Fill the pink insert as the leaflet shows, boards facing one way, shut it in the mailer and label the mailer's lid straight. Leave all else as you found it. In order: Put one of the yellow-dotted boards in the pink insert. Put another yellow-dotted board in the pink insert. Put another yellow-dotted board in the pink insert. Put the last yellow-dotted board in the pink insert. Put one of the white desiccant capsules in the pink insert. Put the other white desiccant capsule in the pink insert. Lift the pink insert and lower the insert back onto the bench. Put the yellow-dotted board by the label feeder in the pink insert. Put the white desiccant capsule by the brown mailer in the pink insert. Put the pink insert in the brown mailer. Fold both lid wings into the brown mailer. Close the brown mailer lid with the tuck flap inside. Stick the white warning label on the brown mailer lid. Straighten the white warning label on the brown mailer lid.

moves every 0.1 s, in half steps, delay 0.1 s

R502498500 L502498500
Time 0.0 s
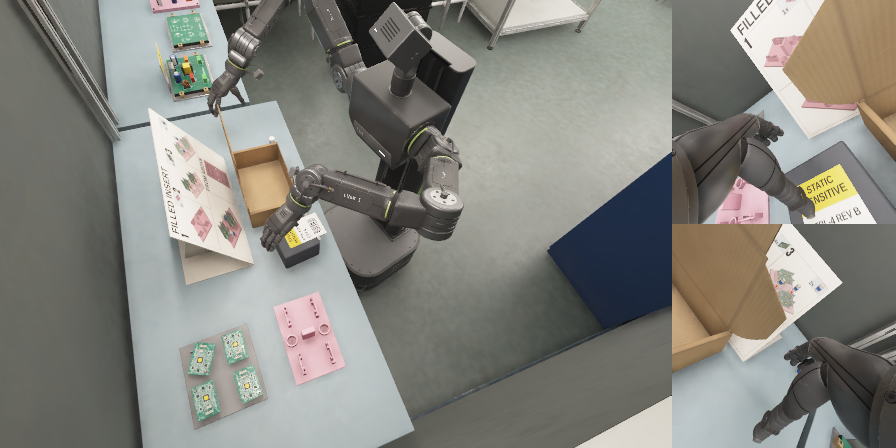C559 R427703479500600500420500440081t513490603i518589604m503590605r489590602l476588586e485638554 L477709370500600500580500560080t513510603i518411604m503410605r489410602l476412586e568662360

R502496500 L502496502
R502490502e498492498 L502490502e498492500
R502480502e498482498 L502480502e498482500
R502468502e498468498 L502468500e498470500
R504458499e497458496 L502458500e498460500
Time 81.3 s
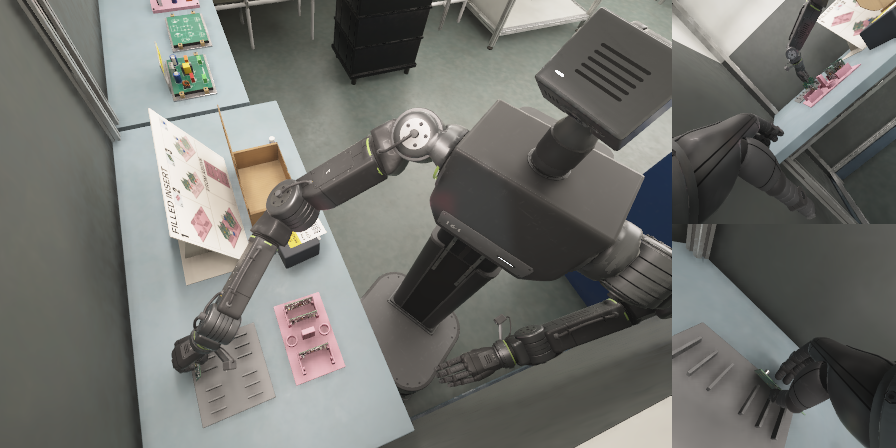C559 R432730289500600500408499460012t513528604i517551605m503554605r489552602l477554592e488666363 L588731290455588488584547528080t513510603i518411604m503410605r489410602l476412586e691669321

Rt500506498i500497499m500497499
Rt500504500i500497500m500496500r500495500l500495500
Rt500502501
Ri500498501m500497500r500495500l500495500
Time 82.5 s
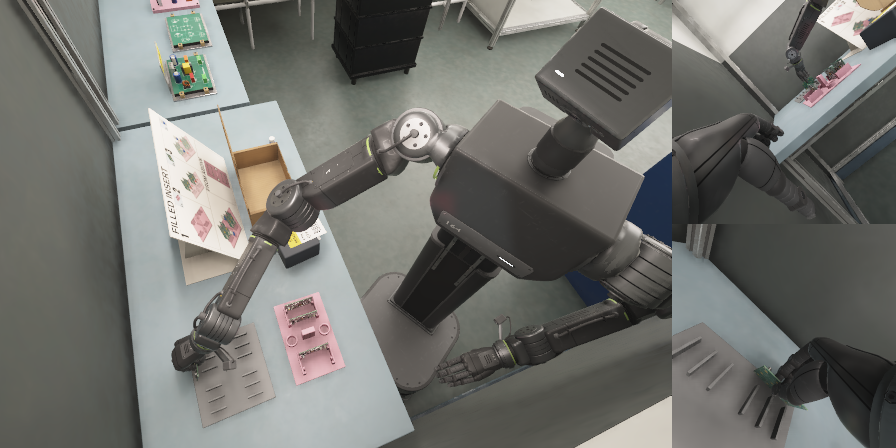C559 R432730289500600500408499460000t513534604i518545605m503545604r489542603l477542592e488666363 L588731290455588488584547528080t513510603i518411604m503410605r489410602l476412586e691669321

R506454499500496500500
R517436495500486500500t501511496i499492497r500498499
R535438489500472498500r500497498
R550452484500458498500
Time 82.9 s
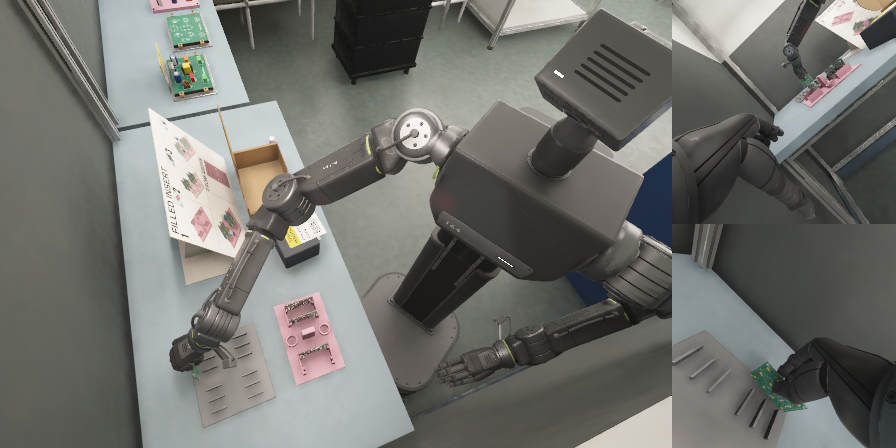C559 R433724288499600500410499456000t513535604i518546606m503544605r490541602l477542592e485663366 L588731290455588488584547528080t513510603i518411604m503410605r489410602l476412586e691669321

R558464481498452498500
R561474478498448500500
R563478478498448500500
R564480480498448500500
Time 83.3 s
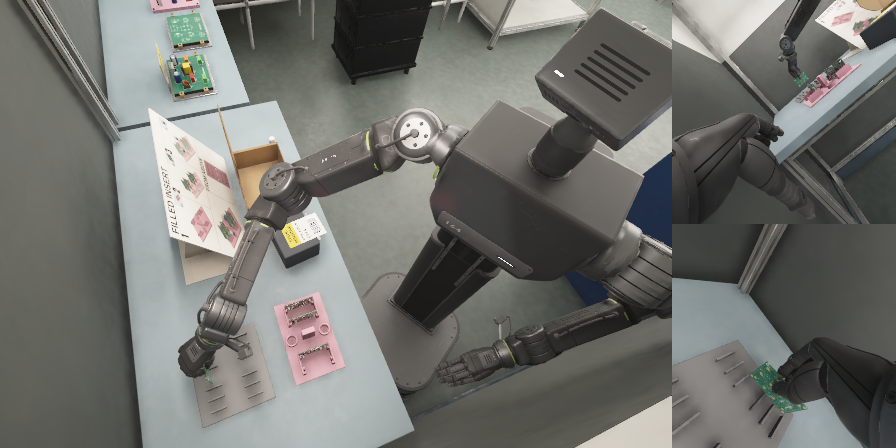C559 R442718285499600499425499434000t513535604i518546606m503544605r489541602l477542592e483661371 L588731290455588488584547528080t513510603i518411604m503410605r489410602l476412586e691669321

R566480482498448498500
R569482485498448498500
R571484489498448498500
R574486493498448498500
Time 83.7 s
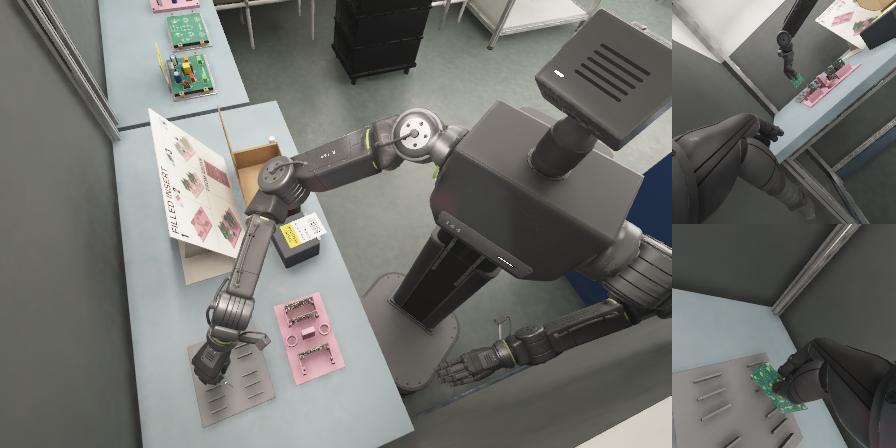C559 R452715282500600498446498416000t513535604i518546606m503544605r489541602l477542592e482660374 L588731290455588488584547528080t513510603i518411604m503410605r489410602l476412586e691669321

R579486498498448498500
R583490501498448498500
R586490507498448498500
R589494510498448498500
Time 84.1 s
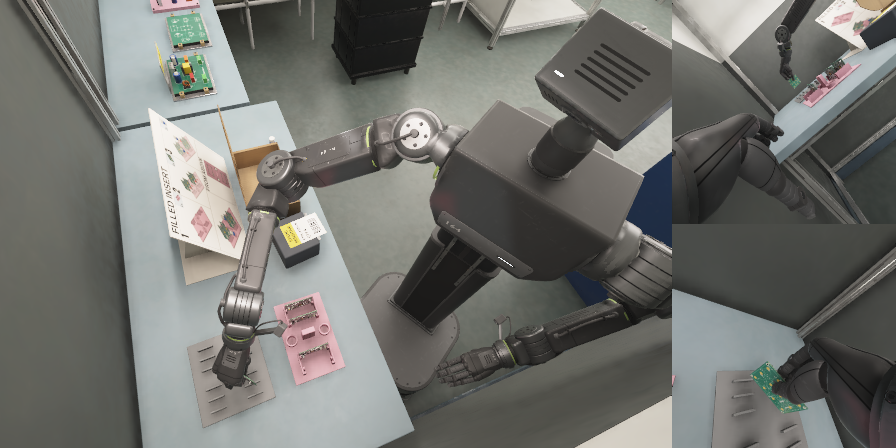C559 R465713281501600497473498404000t513535604i518546606m503544605r489541602l477542592e482658378 L588731290455588488584547528080t513510603i518411604m503410605r489410602l476412586e691669321

R593494514498448498500
R596496519498448498500t500510496m500498499r501499500e495490519
R599498523498448498500e495488519
R601500525498448498500
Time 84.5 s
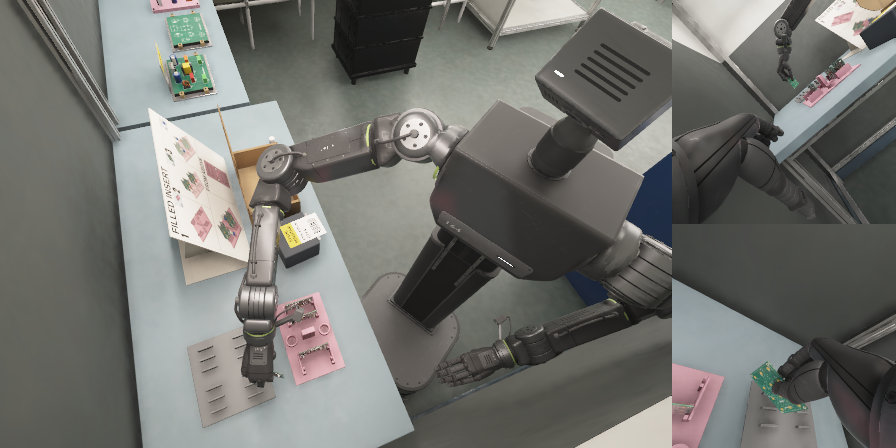C559 R479712284502600496501496400000t513535604i518546606m503544604r489541602l477542592e481657381 L588731290455588488584547528080t513510603i518411604m503410605r489410602l476412586e691669321

R601500527498448498500
R603500526498446498500
R604504528498446498500
R591518524498454498500
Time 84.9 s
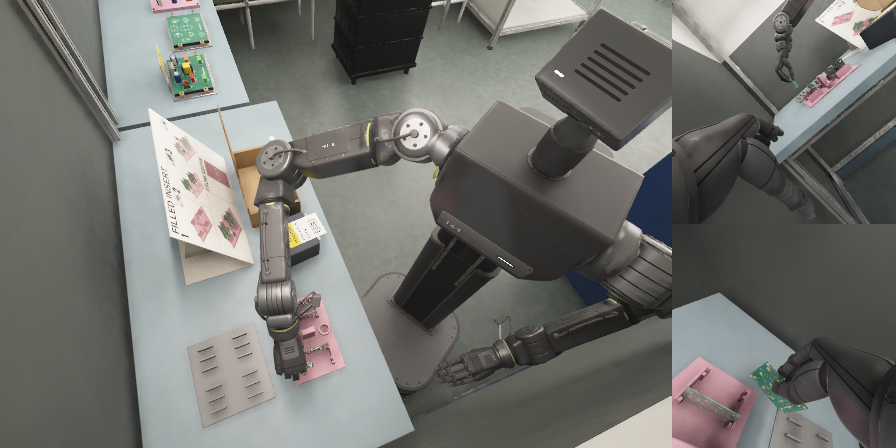C559 R496712288503600496530495405000t513535604i518546606m503544604r490541602l477542592e481656384 L588731290455588488584547528080t513510603i518411604m503410605r489410602l476412586e691669321

R570540519498466500500
R544548511500478500500
R523536506
hold
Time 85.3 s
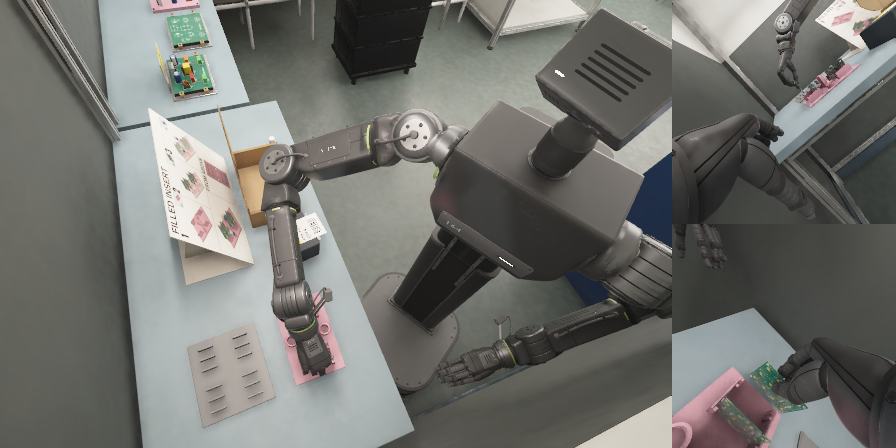C559 R506718290504600496548495412000t513535604i518546606m503544604r490541602l477542592e482659383 L588731290455588488584547528080t513510603i518411604m503410605r489410602l476412586e691669321

hold
hold
hold
R498508502503496506500r500497498
R498514500504494510500
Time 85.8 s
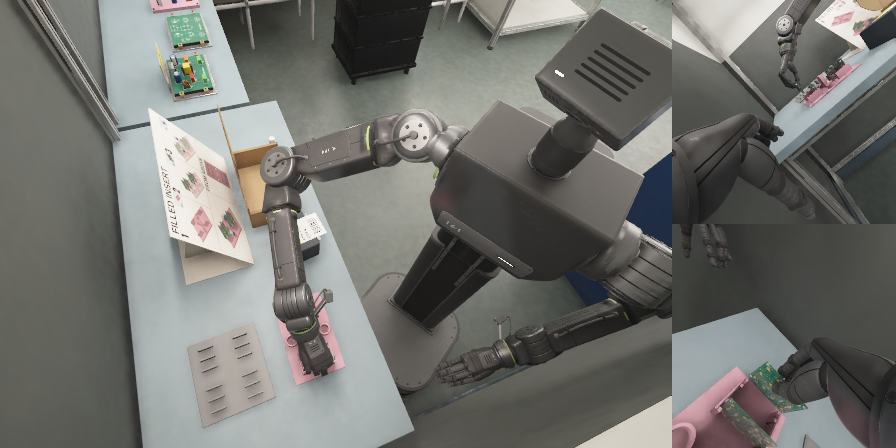C559 R507720291504600496549495413000t513535604i518546606m503544604r490541602l477542592e483660383 L588731290455588488584547528080t513510603i518411604m503410605r489410602l476412586e691669321

R498514500504494510500
hold
hold
hold
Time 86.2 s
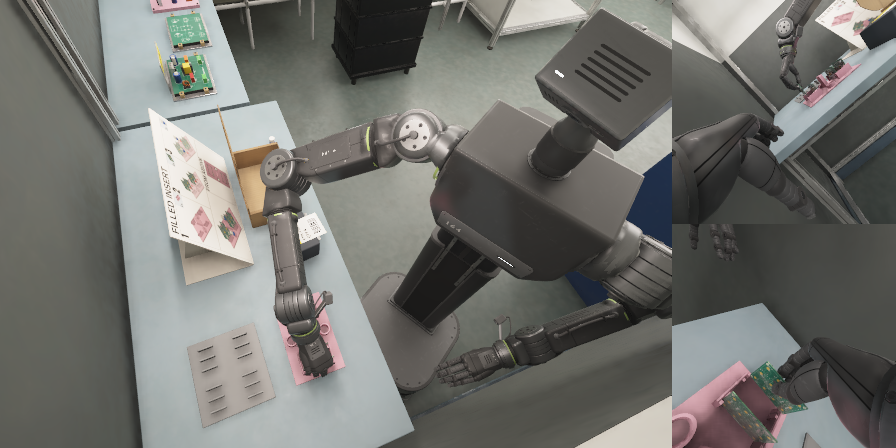C559 R506722291499600498551499414000t513535604i518546606m503544604r489540602l477542592e483660381 L588731290455588488584547528080t513510603i518411604m503410605r489410602l476412586e691669321

R500506502502496500500
R502514502504494497500
R502522502i499491497m500498499r500499500
R502528502504498499500
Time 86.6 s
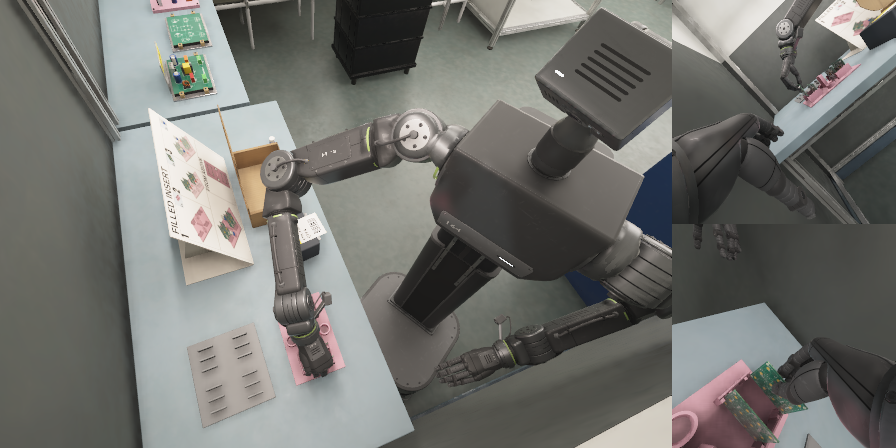C559 R506723291500600499553499415000t513535604i518546606m503544604r489540602l477542592e483661381 L588731290455588488584547528080t513510603i518411604m503410605r489410602l476412586e691669321

R502534502
R502536502
R500526502500500500500r501497499
R500514502
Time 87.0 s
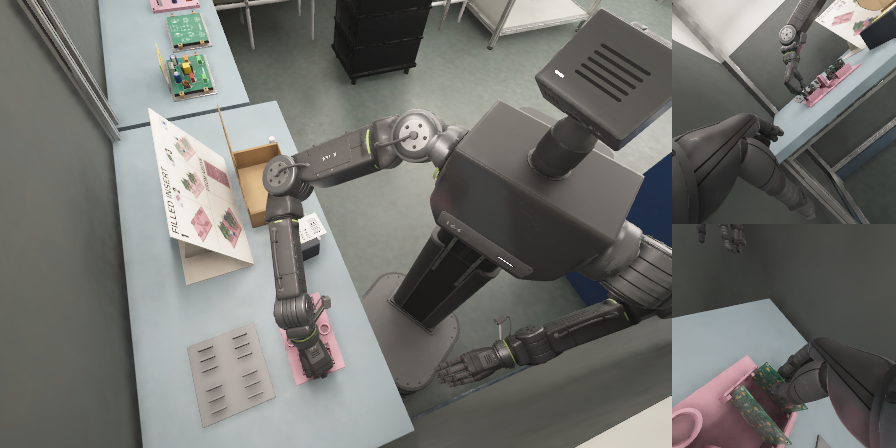C559 R507729291500600501553501416000t513535604i518545606m503544604r489541602l477542592e484663379 L588731290455588488584547528080t513510603i518411604m503410605r489410602l476412586e691669321

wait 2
Rt499508497i499494497r500499499
Rt500503499i500498499m500500499
Rt500499500i500501500m500501500r500501500l500501500
Rt500499500i500501500m500502500r500501500l500502500
Rt500498500i500502500m500502500r500502500l500503500
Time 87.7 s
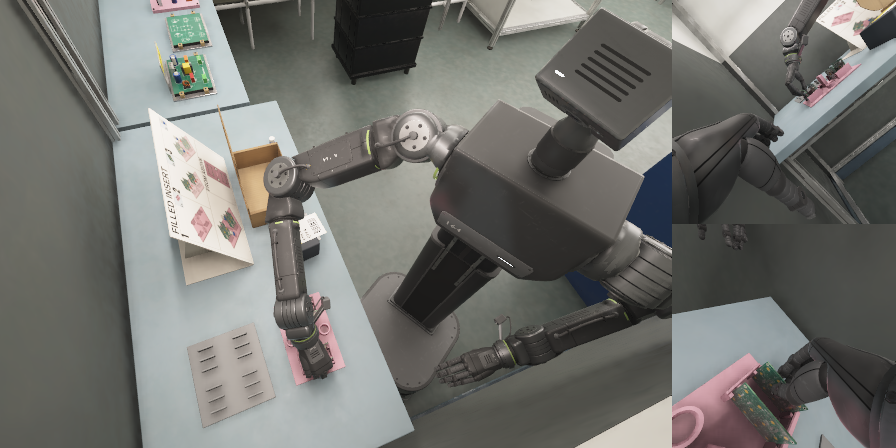C559 R506730291500600501554500416000t513533604i518546606m503544604r489541602l477542592e485664379 L588731290455588488584547528080t513510603i518411604m503410605r489410602l476412586e691669321

Rt500498500i500502500m500503500r500503500l500503500
Rt500494500i500507500m500506501r500508500l500505500
Ri500506500m500506501r500510500l500508500
Ri500504500l500506500
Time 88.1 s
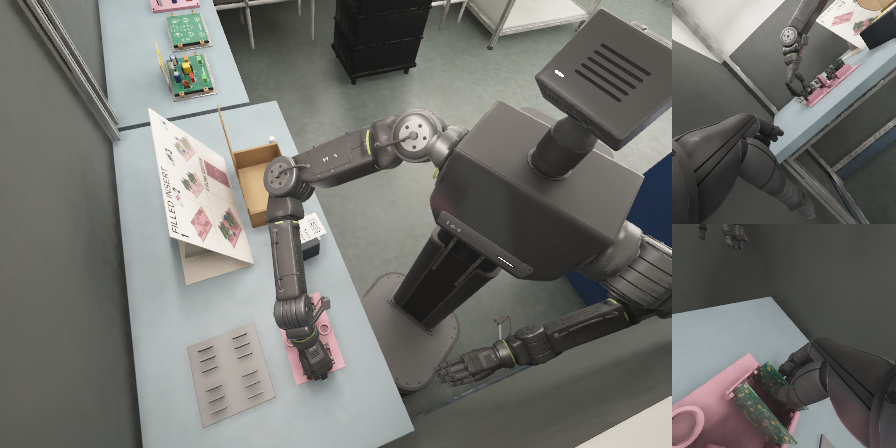C559 R506730291500600501554500416007t513530604i518550606m503549604r489546602l477547592e485664379 L588731290455588488584547528080t513510603i518411604m503410605r489410602l476412586e691669321

Rr500505500l500506500
R500494500t500499500l500504500
R500476500m500501501
R500450500
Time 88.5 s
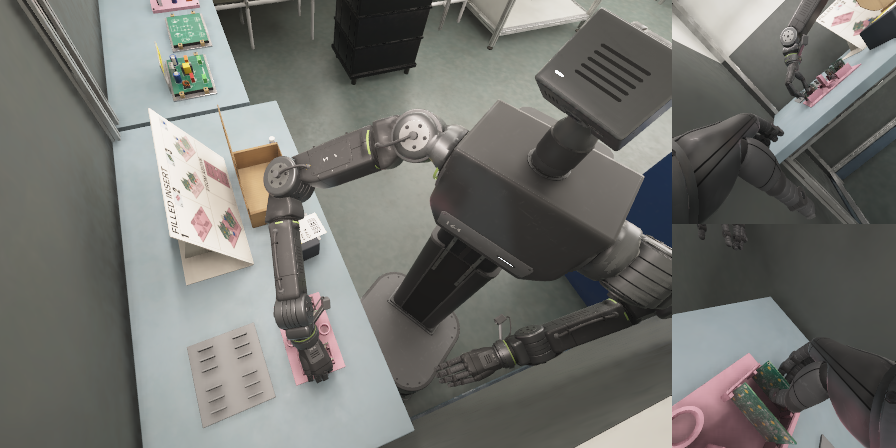C559 R506729291500600501554500416013t513527604i518553606m503552605r489553602l477554592e485664379 L588731290455588488584547528080t513510603i518411604m503410605r489410602l476412586e691669321

R502428500m500501500
R502420502
R502438502
hold
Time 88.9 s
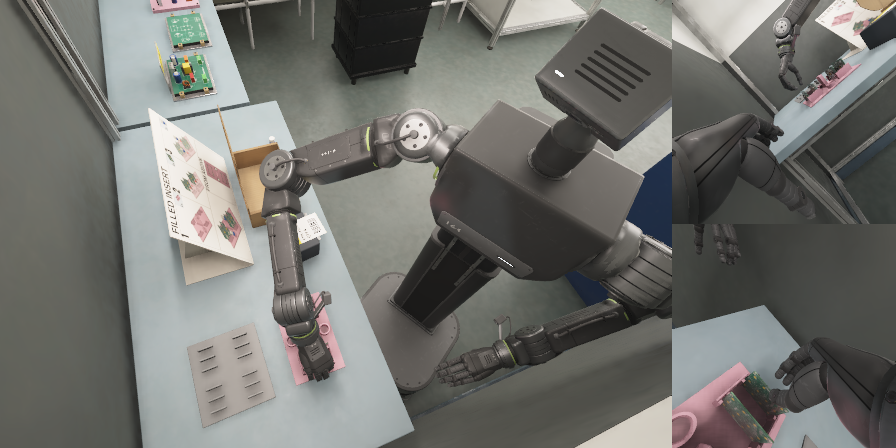C559 R506719291500600500553500415014t513526604i518553606m503553605r489553602l477555592e483660380 L588731290455588488584547528080t513510603i518411604m503410605r489410602l476412586e691669321

R500486502500498498500
hold
hold
hold
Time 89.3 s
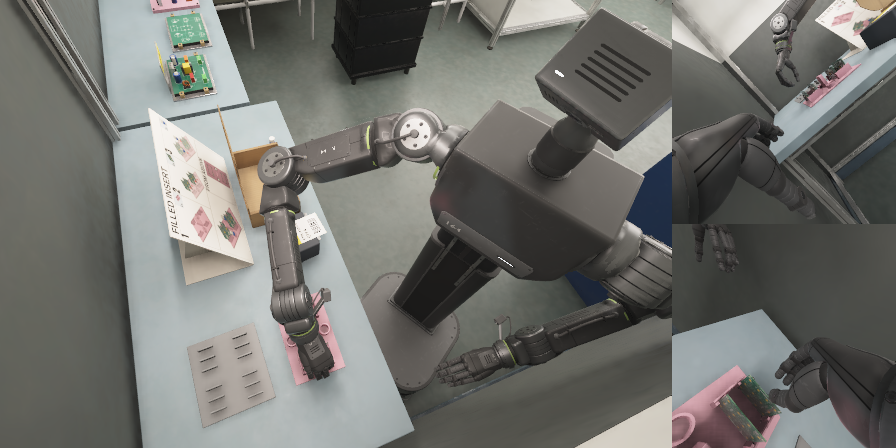C559 R506716291501600500554500416014t513526604i518553606m503553605r489553602l477555592e482658381 L588731290455588488584547528080t513510603i518411604m503410605r489410602l476412586e691669321

R502500502
hold
hold
R502500502
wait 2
Rt500499500i500501500
Rt499491502i500510502m500506502r500497498l500499500
Rt499478502i501524502m501518503r501485487l503490495
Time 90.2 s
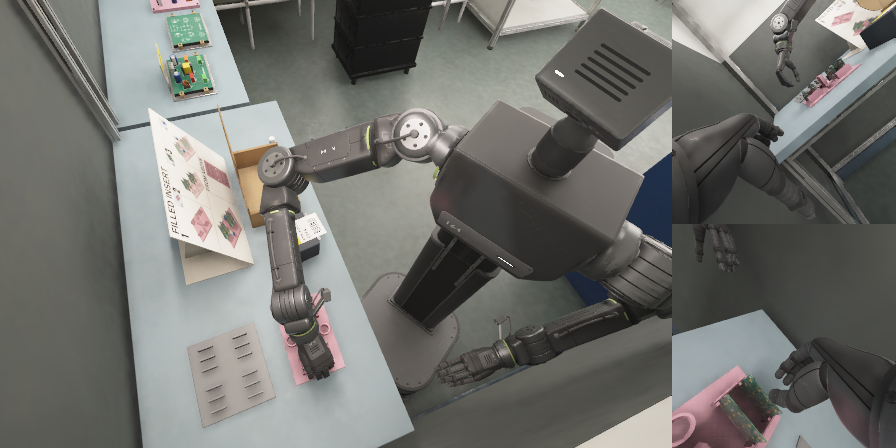C559 R506716291501600500554500416015t513526605i518554606m503553605r489553602l477555592e482658381 L588731290455588488584547528080t513510603i518411604m503410605r489410602l476412586e691669321

Rt500469499i502531499m502528501r502479469l506478481
Rt500471497i502526496m502528499r502485464l505480468
Rm502521497r501495468l502489465
Rt500491498r500502483
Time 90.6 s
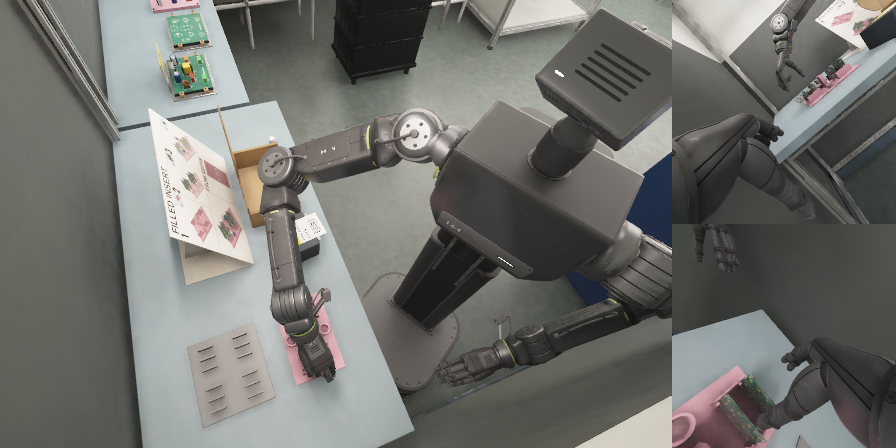C559 R506716291501600500554500416076t512495605i520584606m505582607r492532568l483532567e482658381 L588731290455588488584547528080t513510603i518411604m503410605r489410602l476412586e691669321

Rm500505499r500502494l500500491
Rr500501497
R497484519502510500500t500505501i500497500m500494500l500500498
R486460553506524497500t500511501i500491500m500488500
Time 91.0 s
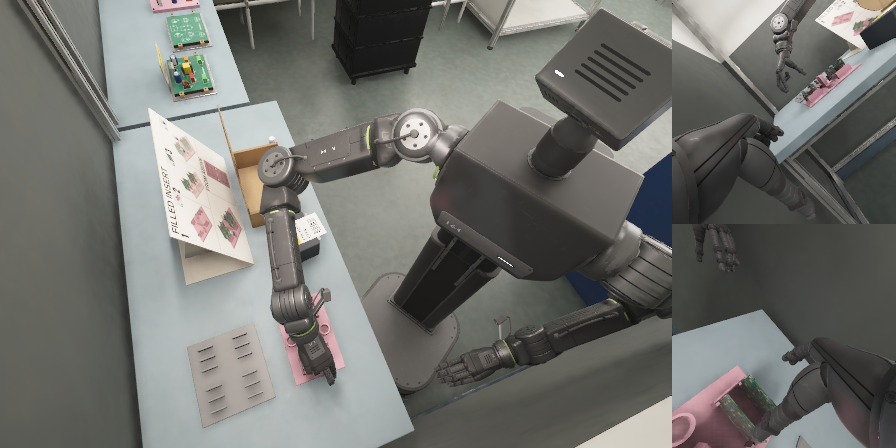C559 R506716291501600500554500416081t512490603i520585605m505590605r492534557l482532552e482658381 L588731290455588488584547528080t513510603i518411604m503410605r489410602l476412586e691669321

R475436585511538494500t500512501i500491500m500488500
R468424604513544494500t500513500m500488500
R466420608515548492500t500512500i500494499m500488500
R466420608515548492500t500512500i500491499m500488500
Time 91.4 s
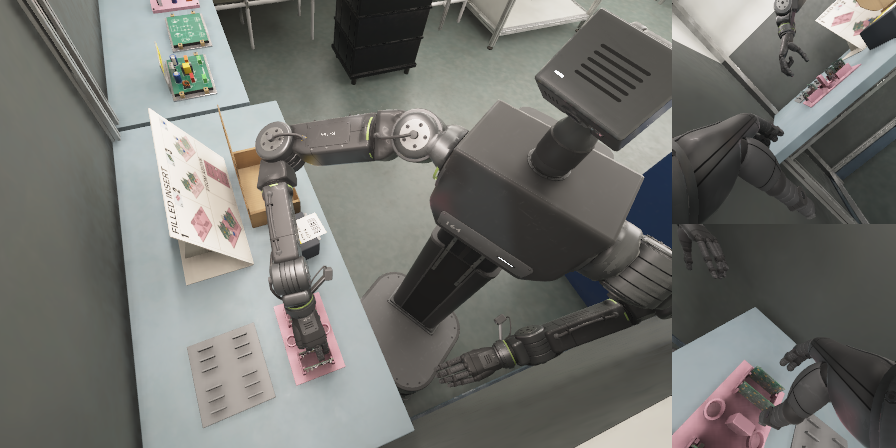C559 R502705306504600506533504406055t513506604i520575606m505573605r492534555l482532550e480648397 L588731290455588488584547528080t513510603i518411604m503410605r489410602l476412586e691669321

R468420606515548492500t500506500i500490500m500495500
R468420604515548492500t500504500i500496500m500495500
R468420604515548492500t500503500i500496500
R468422604517550491500t500503500i500499500
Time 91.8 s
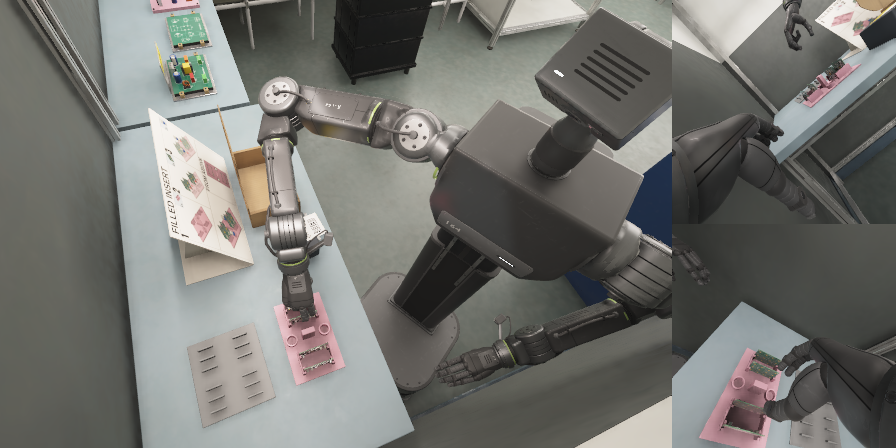C559 R496692323511599511507510401040t513513605i520566606m505565605r492534555l482532550e482632414 L588731290455588488584547528080t513510603i518411604m503410605r489410602l476412586e691669321

R468422606517550491500t500501500i500498500
R468422606517550491500t500502500i500498500m500498500
R466424608515548492500t500507499i500496499m500496499r500500499l501500499e579392581
R467428610515548494500t500501500i500499500m501500500r500499500l501500500
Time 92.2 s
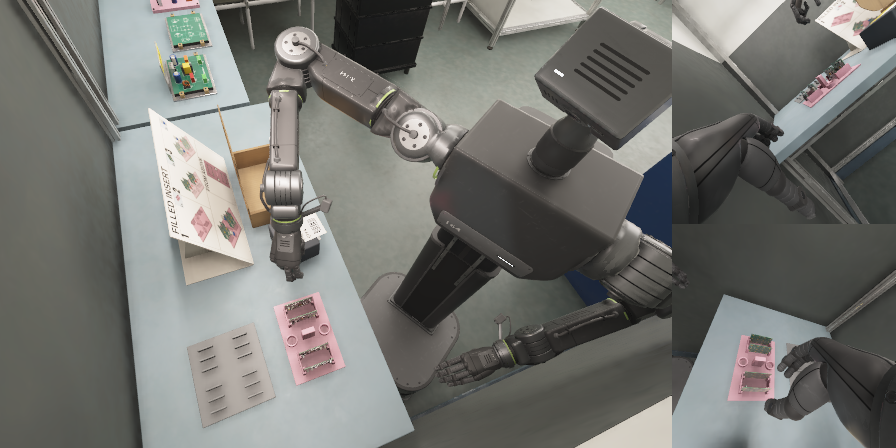C559 R492681338518597515483518403036t513515605i520564605m505563605r492534555l482532550e489617424 L588731290455588488584547528080t513510603i518411604m503410605r489410602l476412586e691669321

R464436619513550494500t500499500m500501500
R463448627512550496500r500500501
R462462635510548496500
R463480639508546501500
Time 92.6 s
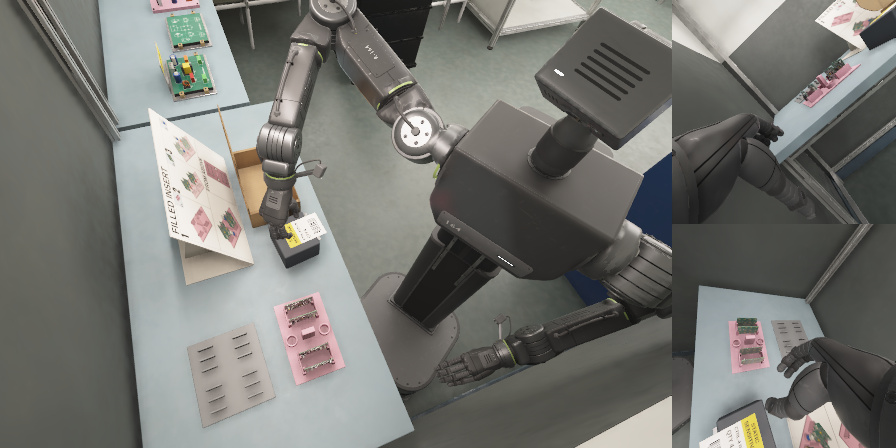C559 R486671358525596515459525413035t512516604i520563605m505563605r492534556l483532550e505601436 L588731290455588488584547528080t513510603i518411604m503410605r489410602l476412586e691669321

R464498643509544503500
R465518641505540505500e600474533
R467534641503538508500
R469550636502534510500
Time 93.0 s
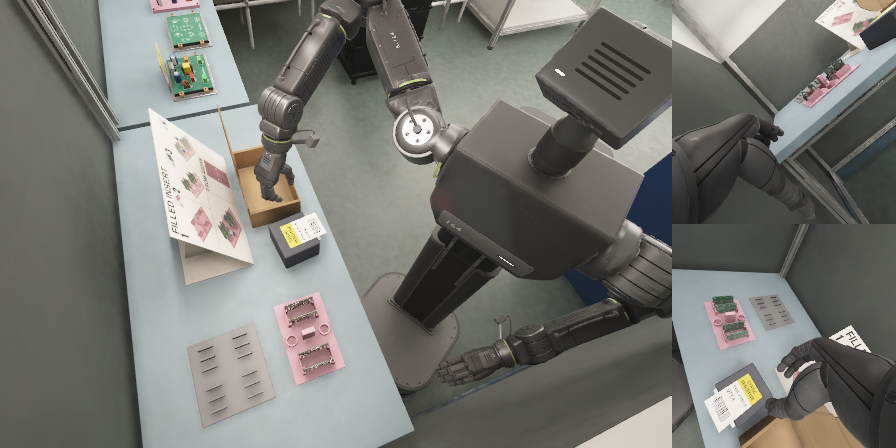C559 R480671380527595512439527426036t512515604i520563605m505563605r492534556l483532550e523592443 L589731291455588488584547528080t513510603i518411604m503410605r489410602l476412586e691669321

R471558636502532512500
R472564634502530514500
R472564634502528514500
R472566632502528514500
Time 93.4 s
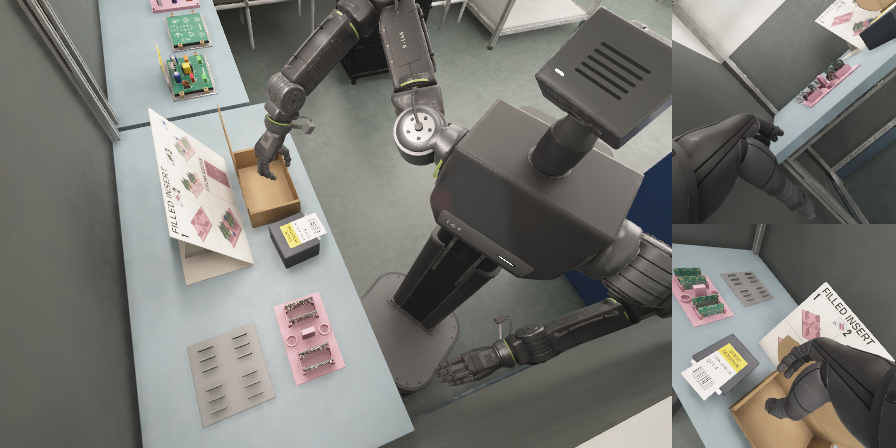C559 R475681402523597507425522438036t512515604i520563605m505563605r492534556l483532550e534593447 L589731291455588488584547528080t513510603i518411604m503410605r489410602l476412586e691669321

R472566632502530514500
R474566632502530514500
R474566632502530514500
R474566632502528514500
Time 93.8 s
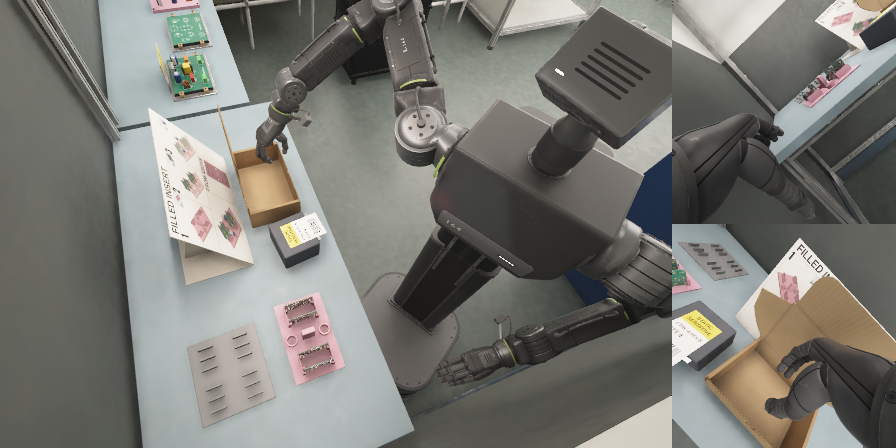C559 R470691423517598503414516451036t512515604i520563605m505563605r492534556l483532550e539600450 L589731291455588488584547528080t513510603i518411604m503410605r489410602l476412586e691669321

R474568632502528514500
R474568632502530514500
R474568632502530514500
R474566632502530514500
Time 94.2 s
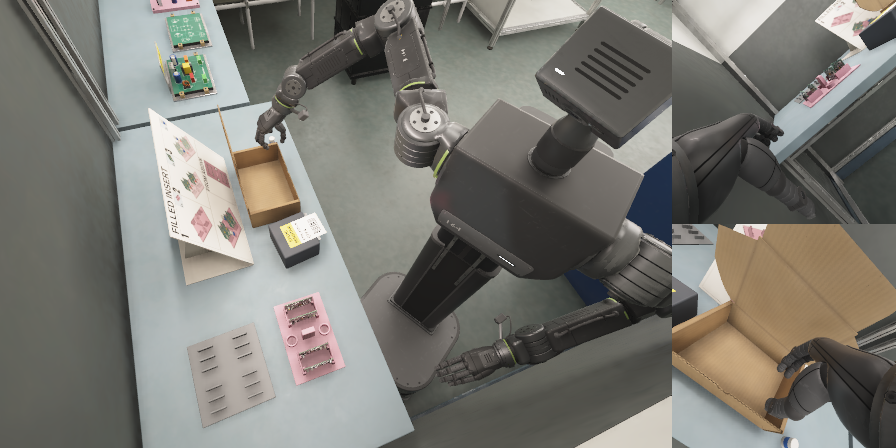C559 R465704447509600501406509468036t512515604i520563605m505563605r492534556l483532550e544618454 L589730291455588488584547528080t513510603i518411604m503410605r489410602l476412586e691669321

R472566630502528514500
R471566628502528512500
R475574613502526510500
R481582588501520508500
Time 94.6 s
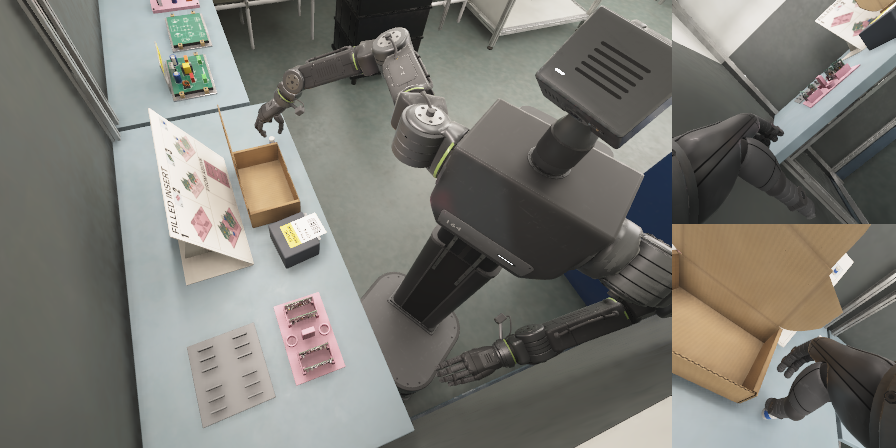C559 R461713466503600499402503481036t512515604i520563605m505563605r492534556l483532550e544631453 L589730291455588488584547528080t513510603i518411604m503410605r489410602l476412586e691669321

R489574556503514506500
R494550529
hold
hold
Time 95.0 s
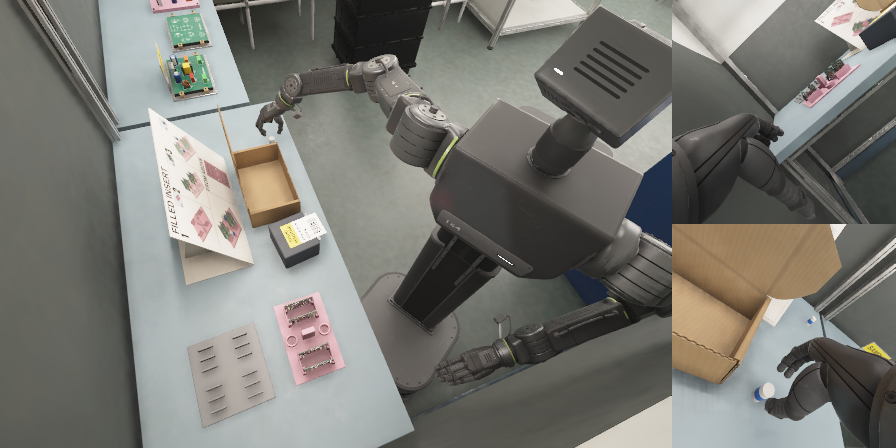C559 R459724475500600499401500489036t512515604i520563605m505563605r492534556l483532550e540646450 L588730291455588488584547528080t513510603i518411604m503410605r489410602l476412586e691669321

hold
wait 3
R499498496
R497496494
hold
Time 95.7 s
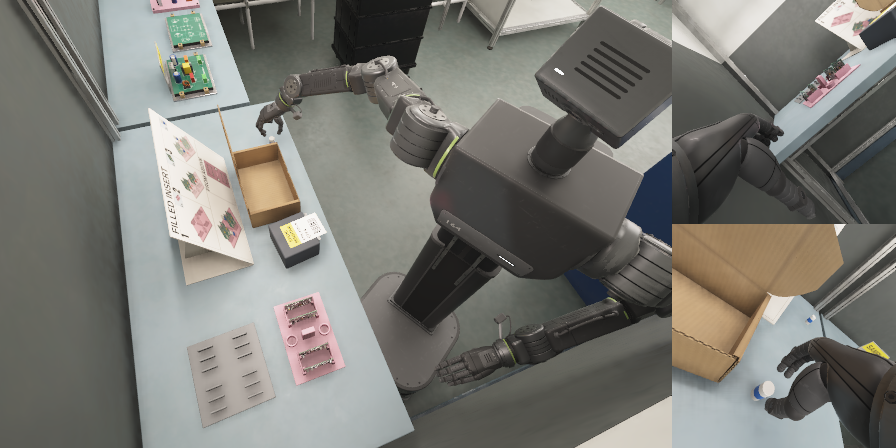C559 R459725476500600500401500489036t512515604i520563605m505563605r492534556l483532550e539647449 L588730291455588488584547528080t513510603i518411604m503410605r489410602l476412586e691669321

R499496494
hold
hold
hold
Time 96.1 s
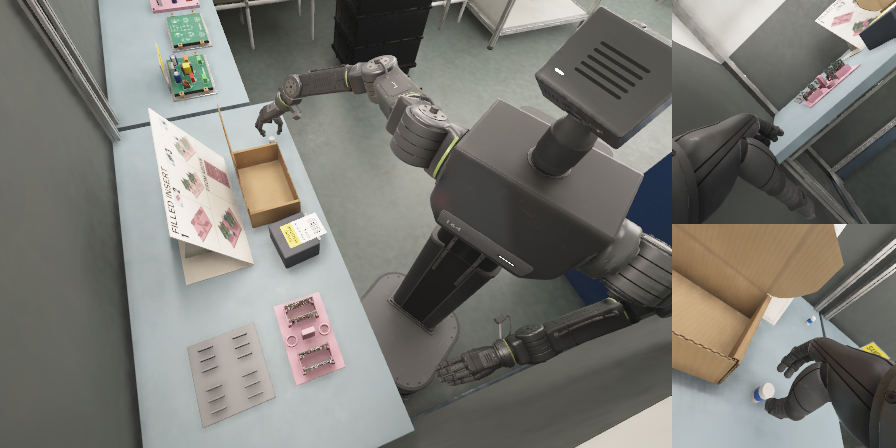C559 R459724475500600500401500489036t512515604i520563605m505563605r492534556l483532550e539646449 L588730291455588488584547528080t513510603i518411604m503410605r489410602l476412586e691669321

R500516498
R500534498
R500548498
R500546498
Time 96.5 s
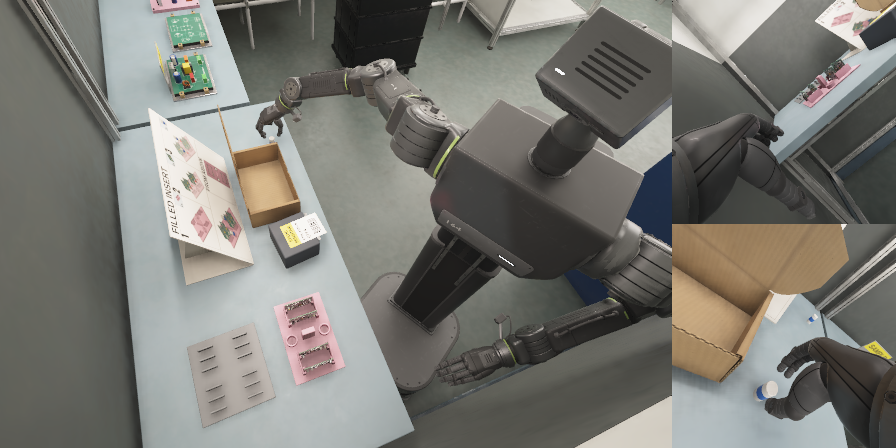C559 R459728475500600500401500489036t512515604i520563605m505563605r492534556l483532550e539648449 L589730291455588488584547528080t513510603i518411604m503410605r489410602l476412586e691669321

R502532498
R502516498
hold
hold
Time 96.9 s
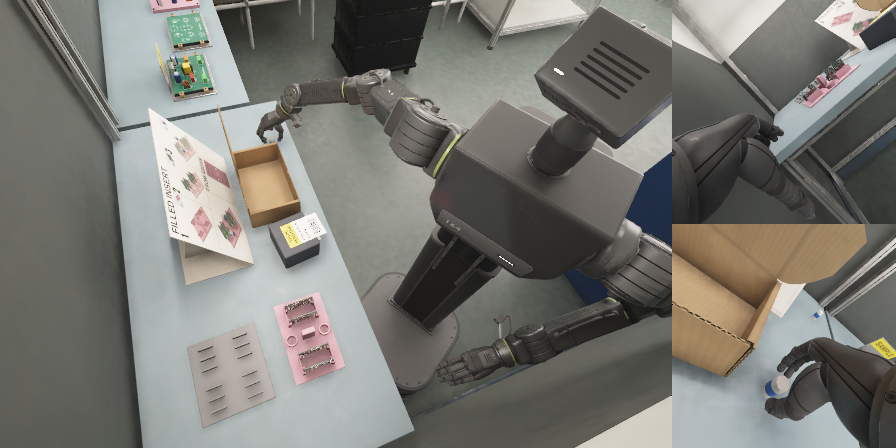C559 R459733475500600500401500489036t512515604i520563605m505563605r492534556l483532550e536653446 L588730291455588488584547528080t513510603i518411604m503410605r489410602l476412586e691669321

hold
Rt500503500i500497500m500498500
Rt500505500i500495500m500495500
Rt500505500i500495500
Rt500505500i500494500m500495500
Rt500504500i500494500m500495500
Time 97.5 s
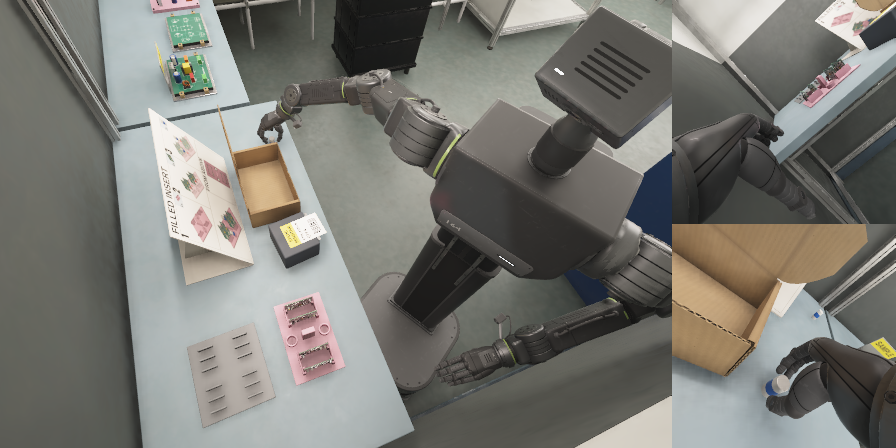C559 R459733475500600500401500489028t513519604i520559606m505559605r492534556l483532550e536653446 L588730291455588488584547528080t513510603i518411604m503410605r489410602l476412586e691669321

Rt500504500i500494500m500495500
Rt500504500i500494500m500495500
Rt500504500i500494500m500495500
Rt500504500i500494500m500495500
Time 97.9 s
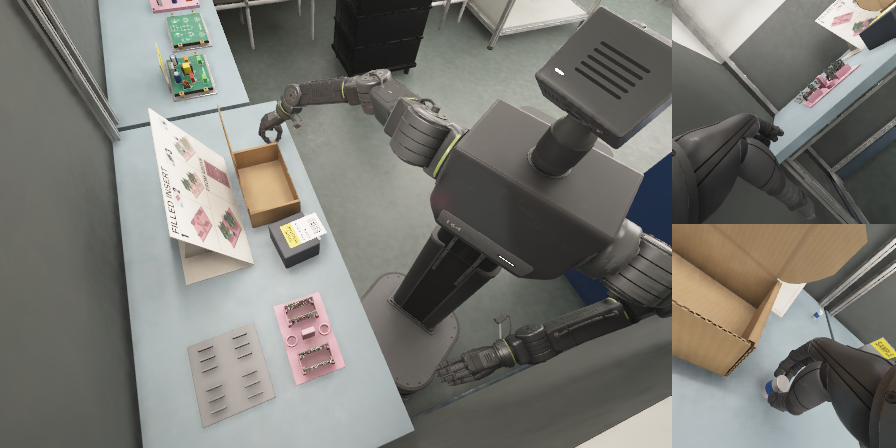C559 R459733475500600500401500489017t513523605i520552606m505554605r492534556l483532550e536653446 L588730291455588488584547528080t513510603i518411604m503410605r489410602l476412586e691669321

Rt500499500i500499499m500495500
Rt500502499i500497499m500499500
Rt501508498i500496499m500499499r500500499l500500499
Rt501513496i499494498m500498498r500500497l500500498
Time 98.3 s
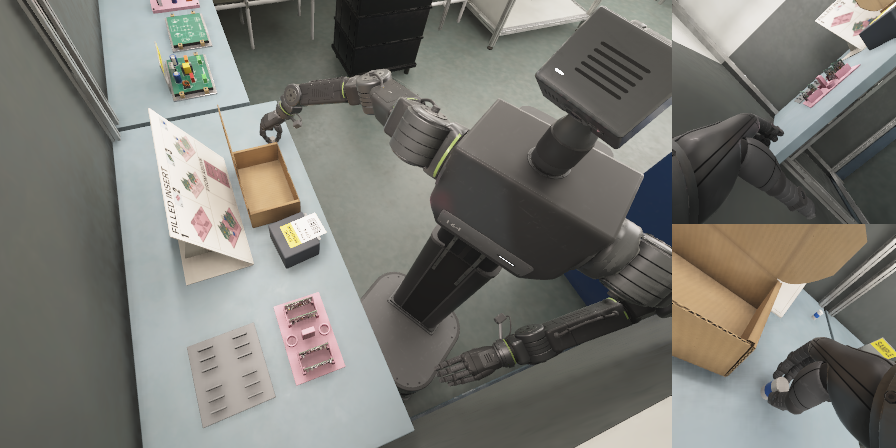C559 R459733475500600500401500489014t512523605i520549605m505550606r492534556l483532550e536653446 L589731291455588488584547528080t513510603i518411604m503410605r489410602l476412586e691669321

Rt501511497i499495498
R500494498i499494498m500496498l501500498
R500470498r500500498l501500498
R501444496498502498500t502509498r500500498
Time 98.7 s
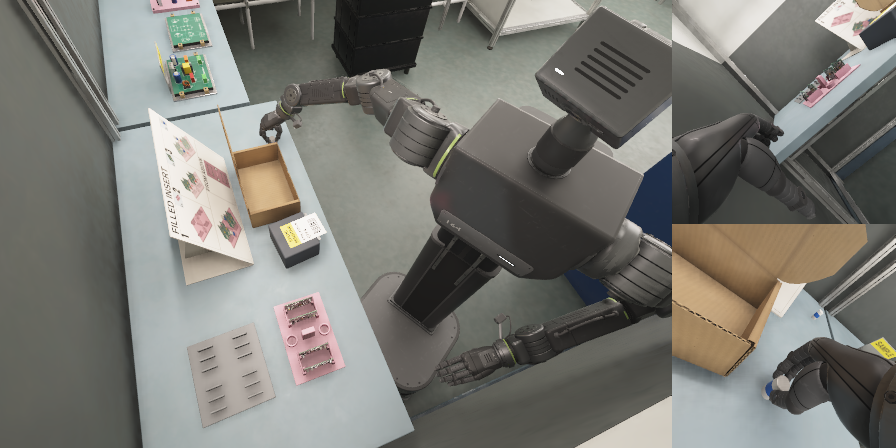C559 R459733475500600500401500489012t512526604i520549606m505551605r492534553l482533548e537653446 L588730291455588488584547528080t513510603i518411604m503410605r489410602l476412586e691669321

R507422493489506492500r500500498l500500498e513430528
R510416488479510483500t502511497i498493498m499495498r500500498l500500498
R514420486470514476500t502512497m499494498r500500498
R514432484467516473500r500500498l500500498
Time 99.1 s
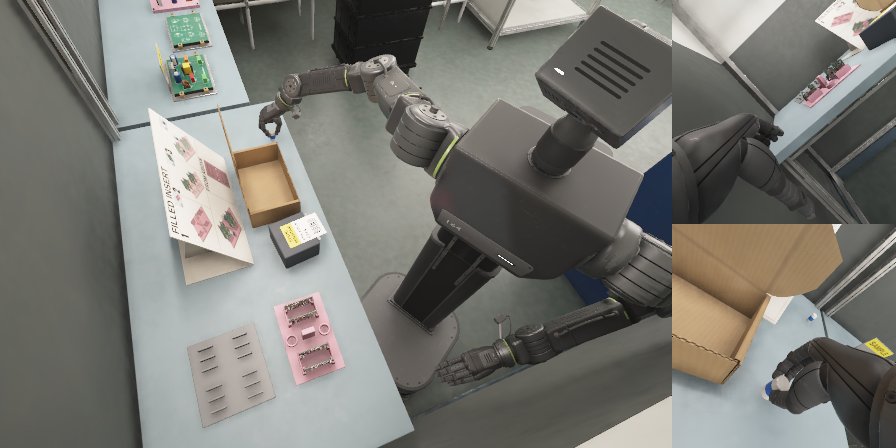C559 R460723475504600495400503492012t512525604i521549606m505551605r492534551l483533546e539644450 L589730291455588488584547528080t513510603i518411604m503410605r489410602l476412586e691669321

R516440483465516471500i498492497m500495498r500500498l500501498
R516444483463516469500t502513496r500501498
R516444485463516469500
R518446483463516469500
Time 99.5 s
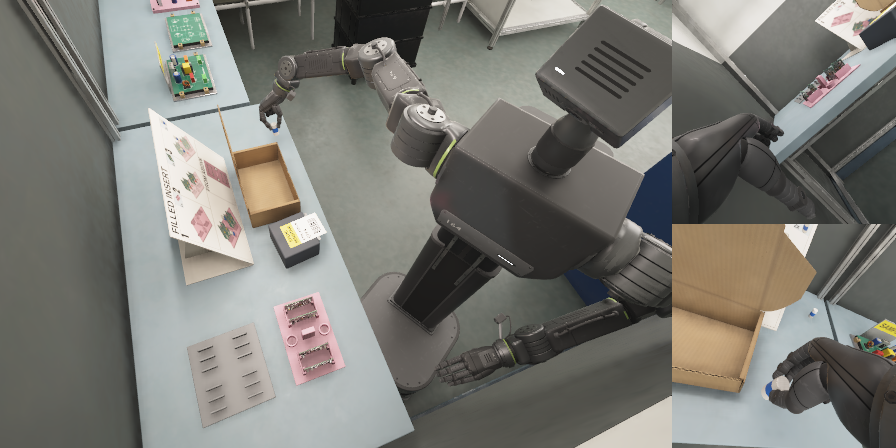C559 R463712472518595476402518499011t512525604i520549606m505550605r492534548l482533544e536636452 L588731291455588488584547528080t513510603i518411604m503410605r489410602l476412586e691669321

R519446481463516469500
R520446473463514469500
R522442462465512467500r499501499l500501500
R526440445465508467500
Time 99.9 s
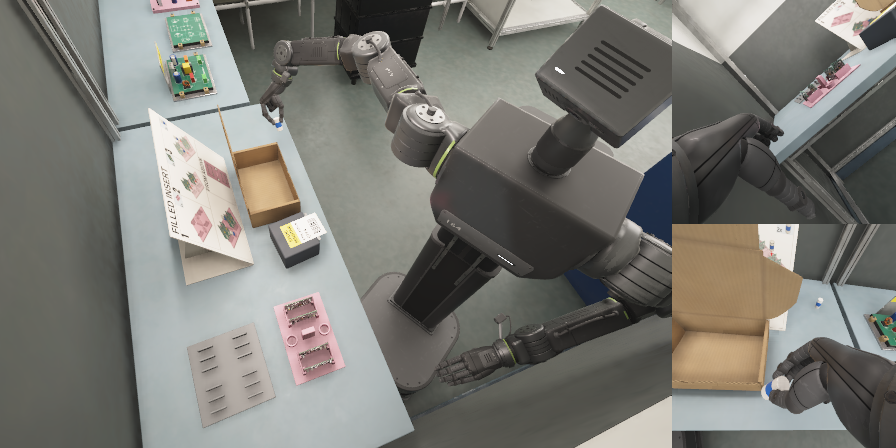C559 R466703469530584454406535502011t512526604i520549606m505550605r492534548l482534543e532632451 L588730291455588488584547528080t513510603i518411604m503410605r489410602l476412586e691669320

R532442418467502469500e513456506
R536446395470494474500
R539456376479486481500
R538466365486478488500
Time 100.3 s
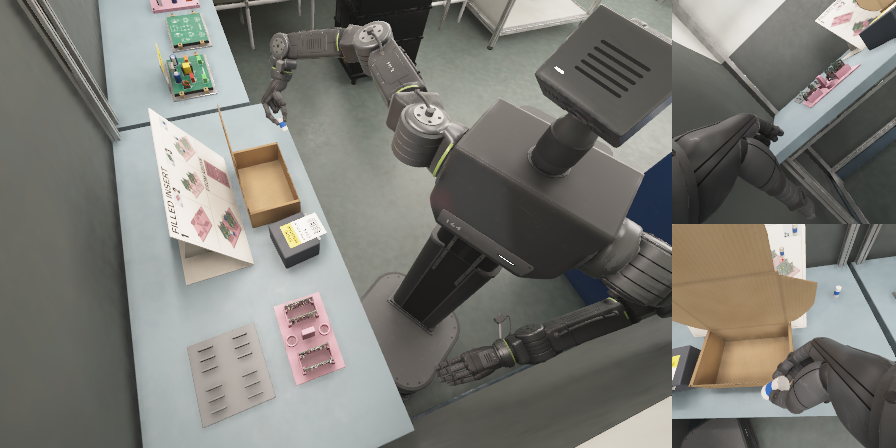C559 R471694457542568440413550496011t512526604i520549606m505550605r491535547l482535543e533626452 L588730291455588488584547528080t513510603i518411604m503410605r489410602l476412586e691669320

R536476357495472495500
R534484353500466502500
R531488351503464506500
R531490349503464508500
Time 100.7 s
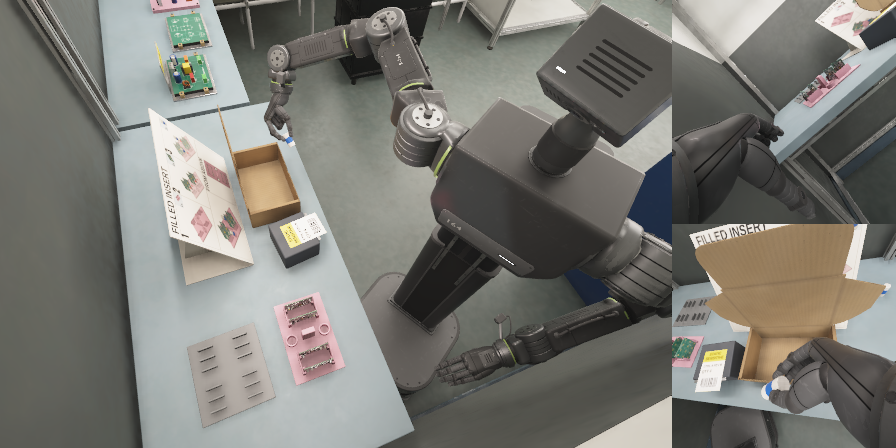C559 R477689435553563443418554482011t512526604i520549606m505550605r491535547l482535543e539619453 L589731291455588488584547528080t513510603i518411604m503410605r489410602l476412586e691669320

R531492349504464510500
R533492351505464509500
R533492351505462509500
R533492349505462509500
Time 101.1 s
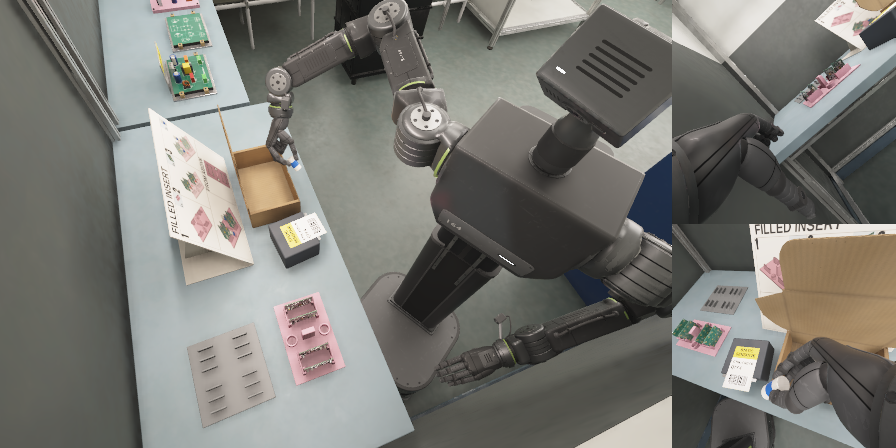C559 R482688412561567457421551467011t512526604i520549606m505550605r491535547l482535543e539614453 L589731291455588488584547528080t513510603i518411604m503410605r489410602l476412586e691669320

R533494349504462510500
R533494349504462510500
R533494349504464510500
R533492349504464510500
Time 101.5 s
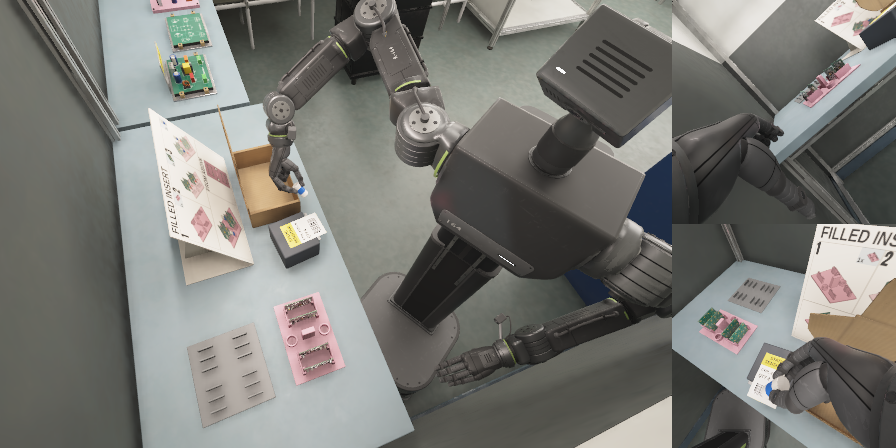C559 R487687389565571473427549453011t512526604i520549606m505550605r491535547l482535543e529611451 L589731291455588488584547528080t513510603i518411604m503410605r489410602l476412586e691669320

R533494349504464512500
R531498349504462512500
R529506350502462516500
R525512350501462520500
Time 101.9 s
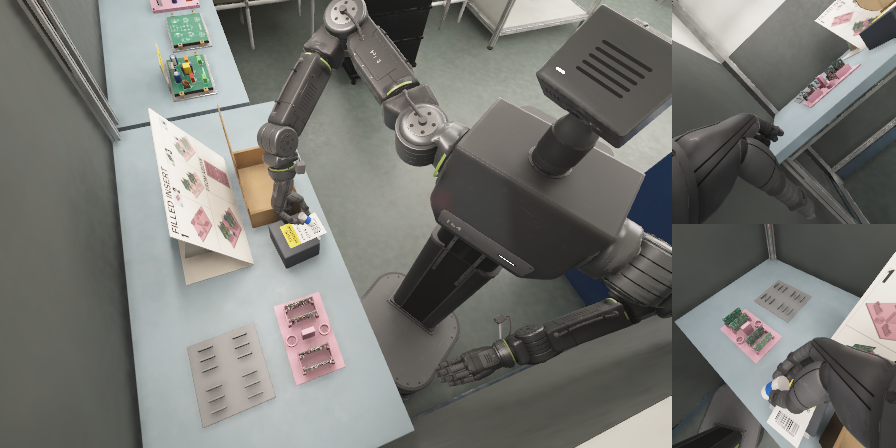C559 R492687366565575489436547440011t512526604i520549606m505550605r491535547l482535543e512611444 L588731291455588488584547528080t513510603i518411604m503410605r489410602l476412586e691669320

R518522356498462525500
R513530362494464529500
R507540373493464533500
R500546385489466536500
